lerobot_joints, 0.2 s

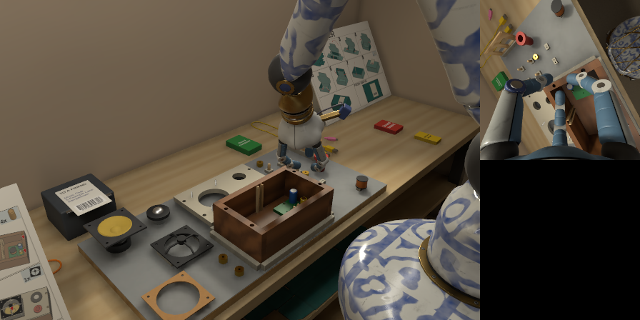R joints -32 26 -34 128 -29 26 -89, 444 -96 143, 12 -44 -89, -40 80 -45, 27, tips 0 -22 147, 18 10 147, -19 11 146. Torso joints 592. Base. Camera -30 545 584, 64 -60 -49, -68 -73 0
{"j1.pos": -31.5, "j2.pos": 25.9, "j3.pos": -33.6, "j4.pos": 128.0, "j5.pos": -28.5, "j6.pos": 25.9, "j7.pos": -88.7, "grip.pos": 19, "thumb_x.pos": 0.0, "thumb_y.pos": -21.7, "thumb_z.pos": 146.7, "index_x.pos": 18.3, "index_y.pos": 10.4, "index_z.pos": 146.6, "middle_x.pos": -18.6, "middle_y.pos": 11.0, "middle_z.pos": 146.4, "t1.pos": 592.4, "forward.pos": 0.0, "left.pos": 0.0, "turn_left.pos": 0.0}

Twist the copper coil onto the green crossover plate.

{"j1.pos": -24.6, "j2.pos": 25.2, "j3.pos": -32.3, "j4.pos": 128.1, "j5.pos": -20.2, "j6.pos": 23.8, "j7.pos": -84.7, "grip.pos": 20, "thumb_x.pos": 0.0, "thumb_y.pos": -21.6, "thumb_z.pos": 146.7, "index_x.pos": 19.2, "index_y.pos": 11.3, "index_z.pos": 146.6, "middle_x.pos": -18.6, "middle_y.pos": 11.2, "middle_z.pos": 146.3, "t1.pos": 592.4, "forward.pos": -0.1, "left.pos": 0.1, "turn_left.pos": 0.0}
